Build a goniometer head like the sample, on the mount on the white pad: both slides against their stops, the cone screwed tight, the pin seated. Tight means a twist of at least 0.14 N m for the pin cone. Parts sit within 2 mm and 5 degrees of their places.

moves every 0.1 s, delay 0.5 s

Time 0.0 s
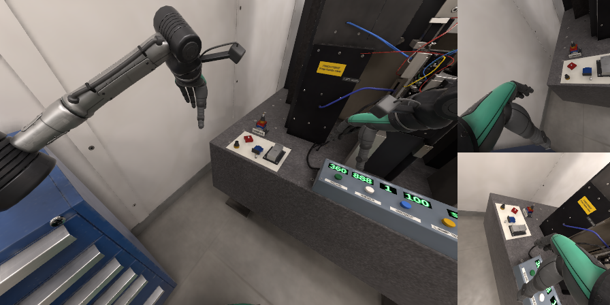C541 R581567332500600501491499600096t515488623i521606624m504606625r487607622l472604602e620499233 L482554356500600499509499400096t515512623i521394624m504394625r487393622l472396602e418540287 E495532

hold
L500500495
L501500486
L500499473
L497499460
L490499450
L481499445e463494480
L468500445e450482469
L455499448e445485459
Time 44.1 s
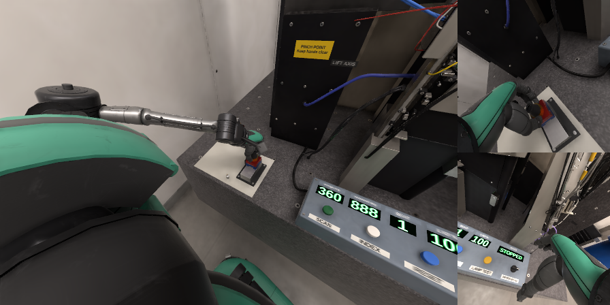C547 R633565235500600501570499571096t515488623i521606624m504606625r487607622l472604602e582497142 L511611346499600500422499438024t516472624i524433625m506433625r490460563l479461558e412535322 E545541

L500499501500540500500r500499497l500499498
L500499501500547500500
L500499501500553500500t500477492i497512496m499512495l500499498e531507521
L500500501500557500500
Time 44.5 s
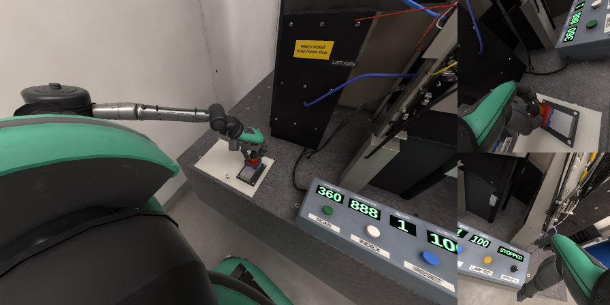C547 R633565235500600501570499571096t515488623i521606624m504606625r487607622l472604602e582497142 L511611347499600499401499487023t516472624i525434625m506434625r491460560l479461555e411535322 E545541

L501499501500559501500t500479493i498511497r499499499l500499499
L501499500500560501500l500499499
L501499500500560502500t500478492i498512496
L501499500500559502500r500499499
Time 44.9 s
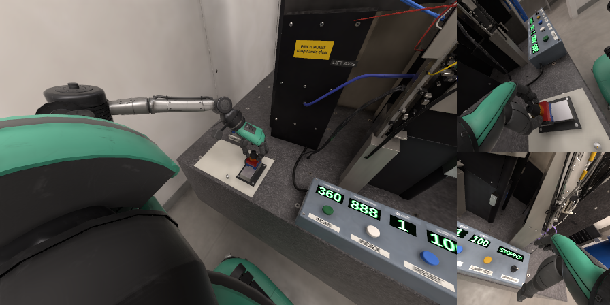C547 R633565235500600501570499571096t515488623i521606624m504606625r487607622l472604602e582497142 L511611347500600500412500547023t516472624i524434625m506434625r491459558l479460553e419537327 E545541

L501499500500559502500e547502510
L500499501501560501500
L500499501501559501500t500476492i499513496m500513495r500499499
L500499500501555502500
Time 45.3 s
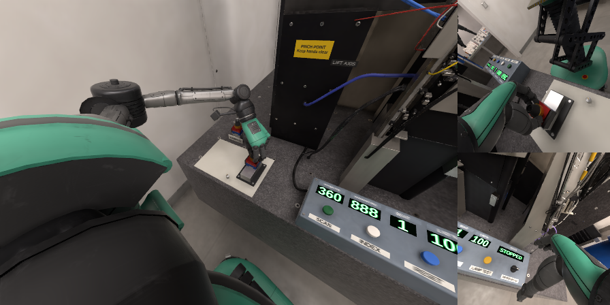C547 R633565235500600500570499571096t515488623i521606624m504606625r487607622l472604602e582497142 L511610347501600500474500596023t516472624i524434625m506434625r490458557l478459551e437541335 E545541

L501499500501548502500t500483495i499509498m500509497r500499500e520495502
L500499501501537501500t500495499i499502499m500503499r500501500
L500499501501526501500t500501500i499499500m500499500
L500499501501514501500t500501500i499498500m500499500
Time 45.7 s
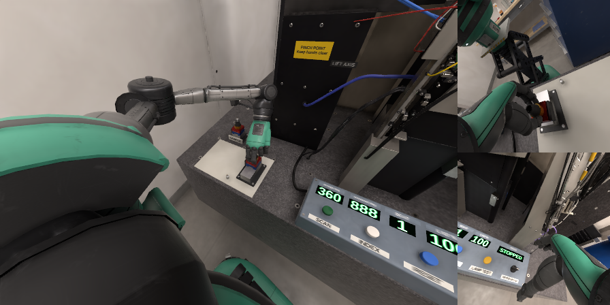C547 R633565235500600501570499571096t515488623i521606624m504606625r487607622l472604602e582497142 L512611347502600500552500586023t516472624i523434625m505434625r490458556l478459551e452543338 E545541

Lt500502500m500498500
Lt500502500i500498500m500498500
Lt500504500i500496500m500496500
Lt500503500i500497500
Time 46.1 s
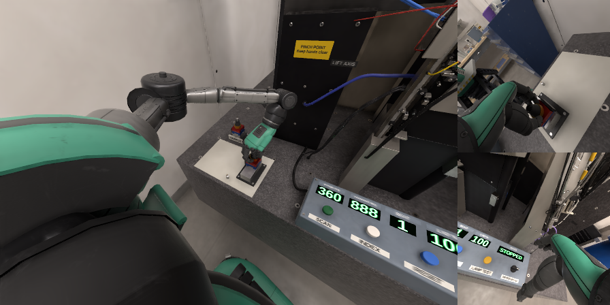C547 R633565235500600501570499571096t515488623i521606624m504606625r487607622l472604602e582497142 L512611347501600499588500548025t516473624i524433625m505433625r490458556l478459551e458541339 E545541

Li500499500
L499500500501495500500t500502500r500500503l501502502
L499500500501487500500m501500500r500501503l501502505
L499500500500475500500t499501500r500501507l501502505
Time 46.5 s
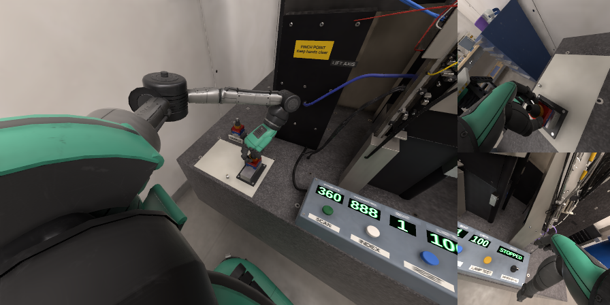C547 R633565235500600501570499571096t515488623i521606624m504606625r487607622l472604602e582497142 L512611347500600500590500543031t516476624i523430625m505430626r490458556l478459551e458541339 E545541

L500499500500463499500i500499500l500501503
L499499500500453499500l500500502e483501499
L499500500500446499500r500500502l500500502
L499500500499442499500r500500502
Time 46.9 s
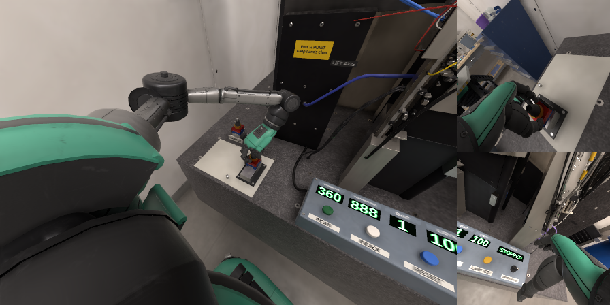C547 R633565235500600501570499571096t515488623i521606624m504606625r487607622l472604602e582497142 L511611347500600501586500550035t516478624i523429625m505428626r490459558l479460553e458541339 E545541

L499500500499441499500r500500502l500500502
L499499500500441499500r500500502l500500502e456494491
L499499499500441499500
L499499499500441499500
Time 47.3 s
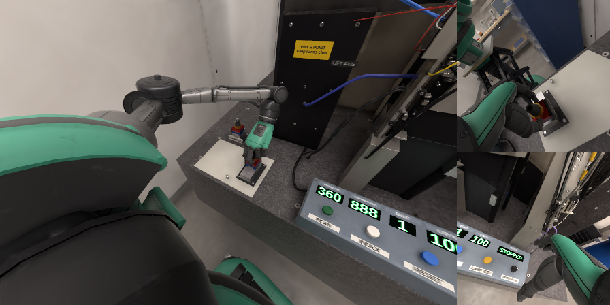C547 R633565235500600501570499571096t515488623i521606624m504606625r487607622l472604602e582497142 L512611347500600501543499590036t515479624i523428625m506428626r490459563l479461557e452542338 E545541

L498500499500441499500
L499500499501442498500
L499499499501444498500
L500499499501449498500
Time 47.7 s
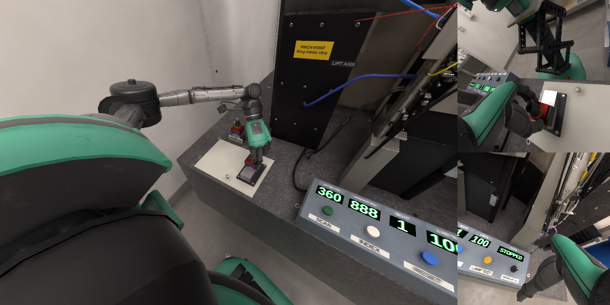C547 R633565235500600501570499571096t515488623i521606624m504606625r487607622l472604602e582497142 L512611347499600501464499593036t515479624i523428625m506428626r490459566l478461559e435541335 E545541

L500499499500455498500
L500499498500460498500
L500499498500462499500
L501499498500463499500
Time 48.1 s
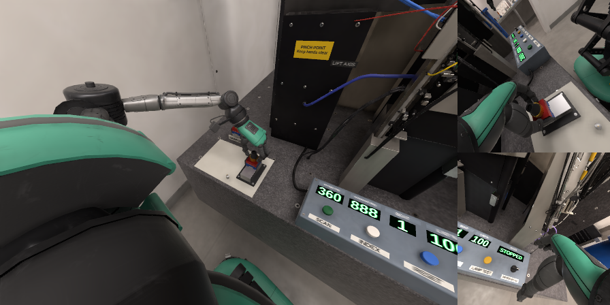C547 R633565235500600501570499571096t515488623i521606624m504606625r487607622l472604602e582497142 L511611347498600500408498539036t515479624i523428625m506428626r490459566l478461560e418537327 E545541

L501499498500463499500
L501500499500461500500
L501500500500456500500
L502500500501451500500
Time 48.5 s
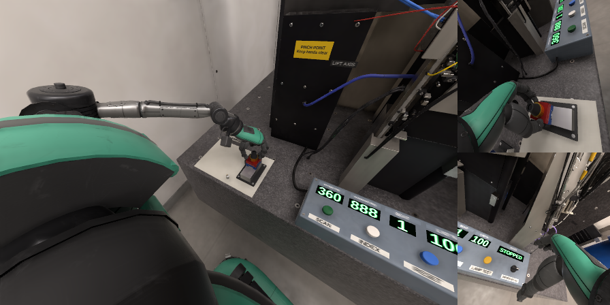C547 R633565235500600501570499571096t515488623i521606624m504606625r487607622l472604602e582497142 L511611347499600499402499482036t515479624i523428625m506428626r490459566l478461560e411534321 E545541

L502499500501450500500e527511520
L501499500501452500500t500499500i500501500m500503499
L500499501501461500500t500496500i500504500m500506499
L500501500500473501500m500505500
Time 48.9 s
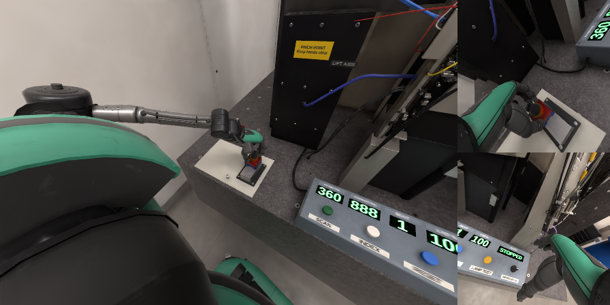C547 R633565235500600501570499571096t515488623i521606624m504606625r487607622l472604602e582497142 L511611347499600499425498433036t515479624i523428625m506428626r490459566l478461560e412535322 E545541

L500500500500492501500t500496500i500504500m500504500
L499500499500510501500t500500501i500504500m500499500
L498500500500527501500t500502500i500504500
L499500499500539501500t500496499i500501500m500502499
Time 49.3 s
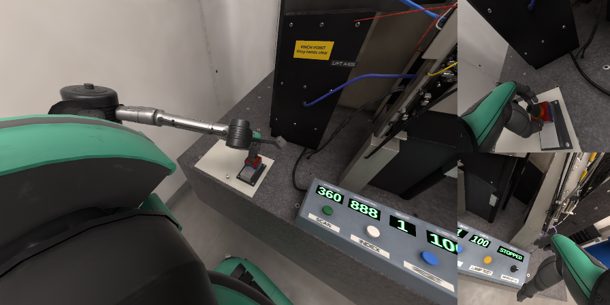C547 R633565235500600501570499571096t515488623i521606624m504606625r487607622l472604602e582497142 L511611347501600500479500402033t515478624i523429625m506431625r490459566l478461560e423540329 E545541

L499500499500547501500t501485496i499505498m500508498r500500498l501500498
L499500499499551500500t502476493i499510497m500512496r500500497l501500497
L499499500499549500500t502476492i499512496m499513495
L499499500500543499500t501477492i498513496m499514495r500500497l501500497
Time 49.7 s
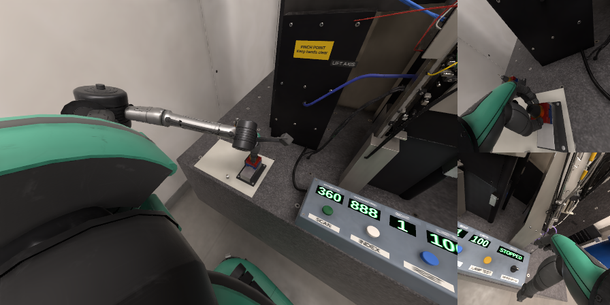C547 R633565235500600501570499571096t515488623i521606624m504606625r487607622l472604602e582497142 L511611347500600500473500404029t515476625i524433625m506432625r490459566l478461560e421539329 E545541

L500499500500539499500r500500497
L499499501500538499500l500500498
L500499501500538500500r500500497l500500498
L500499501500538500500
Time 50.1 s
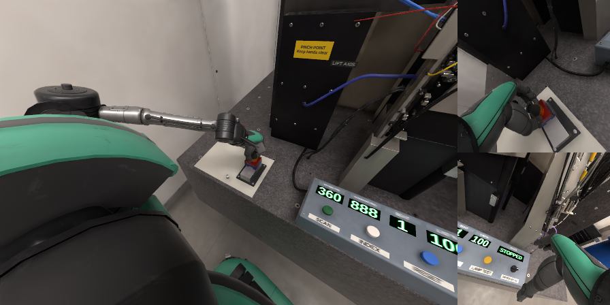C547 R633565235500600501570499571096t515488623i521606624m504606625r487607622l472604602e582497142 L511611347498600499420498441024t516472624i524433625m506434625r490459563l479461557e412535322 E545541

L500500501499541500500t500477492r500500497l500499498
L500499501499548500500
L500499501499554500500e532508521
L501499501500558501500r499499499l500499499
